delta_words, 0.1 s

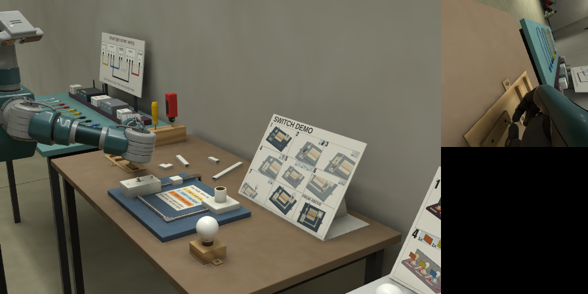R -361 677 1946, 29 91 31, -74 0 67, 0, tips 18 36 106, 19 55 108, 7 43 68, -10 42 60, -21 40 55. Base. Camera 688, 0 31 95, 100 1 0

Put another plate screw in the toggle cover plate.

R right 4 up 16 near 33 tipaway 0t500502500i500498499m500500501r500500500l500500500
